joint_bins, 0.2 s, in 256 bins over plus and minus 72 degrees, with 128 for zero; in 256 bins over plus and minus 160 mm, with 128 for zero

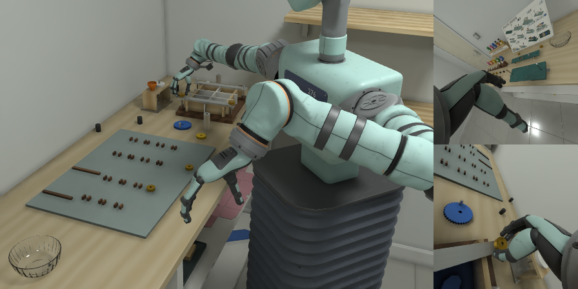R joints -13 70 48 20 126 -97 -58, 124 -797 90, 5 3 -100, 100 -1 5, 30, tips 12 18 105, 20 60 106, 5 60 105. L joints 70 87 -42 113 108 -94 74, 485 314 361, 0 0 -100, -100 0 0, 81, tips 13 10 103, 18 -89 104, 3 -90 105. Torso joints 296. Base. Camera 754 893 828, -37 -79 -48, -91 42 2

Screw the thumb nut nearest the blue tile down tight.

129 128 128 127 128 128 128 94 128 128 128 128 128 128 128 128 128 128 128 128 128 128 128 128 255 128 128 128 128 128 128 128 128 128 128 128 128 128
